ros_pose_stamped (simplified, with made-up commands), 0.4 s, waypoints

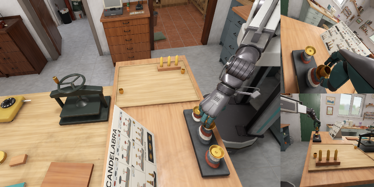R 396 586 966, 0 -1 -100, 70 72 -1, 38, tips 15 21 122, 24 75 123, 6 74 123, -9 31 78, -18 31 69. Base. Camera 580 977 1532, 17 -67 -72, -98 -15 -9
pose: {position: {x: 0.3960, y: 0.5864, z: 0.9661}, orientation: {x: 0.376, y: 0.927, z: -0.005, w: 0.003}}
gripper: {position: 0.0385}
thumb: {thumb_x: 0.0148, thumb_y: 0.0208, thumb_z: 0.1219}
index: {index_x: 0.0239, index_y: 0.0745, index_z: 0.1228}
middle: {middle_x: 0.0059, middle_y: 0.0740, middle_z: 0.1227}
ring: {ring_x: -0.0089, ring_y: 0.0312, ring_z: 0.0776}
little: {little_x: -0.0178, little_y: 0.0312, little_z: 0.0685}
base: {forward: 0.0000, left: 0.0000, turn_left: 0.000}

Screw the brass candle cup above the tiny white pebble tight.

pose: {position: {x: 0.3975, y: 0.5878, z: 0.9670}, orientation: {x: -0.038, y: 0.999, z: 0.000, w: 0.000}}
gripper: {position: 0.0386}
thumb: {thumb_x: 0.0145, thumb_y: 0.0201, thumb_z: 0.1219}
index: {index_x: 0.0239, index_y: 0.0749, index_z: 0.1236}
middle: {middle_x: 0.0059, middle_y: 0.0738, middle_z: 0.1226}
ring: {ring_x: -0.0085, ring_y: 0.0314, ring_z: 0.0783}
little: {little_x: -0.0176, little_y: 0.0316, little_z: 0.0697}
